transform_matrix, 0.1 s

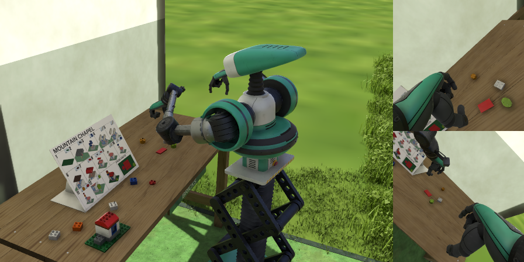R 441 -349 1093, 0 0 -100, 92 39 0, 49, tips 15 3 124, 15 91 125, 7 44 74, -10 40 66, -22 39 59. L 608 -50 970, 0 1 -100, -99 -12 0, 25, tips 17 -19 107, 16 -75 108, 6 -43 74, -10 -40 66, -21 -39 60. Base. Camera -656 1312 1798, 54 -72 -43, -79 -61 3
right matrix: -0.392 0.920 0.002 0.441 0.920 0.392 0.002 -0.349 0.001 0.002 -1.000 1.093; gripper: 0.049; thumb: 0.015 0.003 0.124; index: 0.015 0.091 0.125; middle: 0.007 0.044 0.074; ring: -0.010 0.040 0.066; little: -0.022 0.039 0.059
left matrix: 0.125 -0.992 -0.002 0.608 -0.992 -0.125 0.009 -0.050 -0.009 0.001 -1.000 0.970; gripper: 0.025; thumb: 0.017 -0.019 0.107; index: 0.016 -0.075 0.108; middle: 0.006 -0.043 0.074; ring: -0.010 -0.040 0.066; little: -0.021 -0.039 0.060
base: 0.000 0.000 0.000

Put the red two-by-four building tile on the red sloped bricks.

right matrix: -0.393 0.920 0.002 0.440 0.920 0.393 0.003 -0.349 0.002 0.003 -1.000 1.093; thumb: 0.015 0.004 0.125; little: -0.021 0.038 0.059
left matrix: 0.123 -0.992 0.002 0.608 -0.992 -0.123 0.003 -0.059 -0.003 -0.002 -1.000 0.900; thumb: 0.016 -0.019 0.107; index: 0.017 -0.075 0.108; middle: 0.006 -0.043 0.075
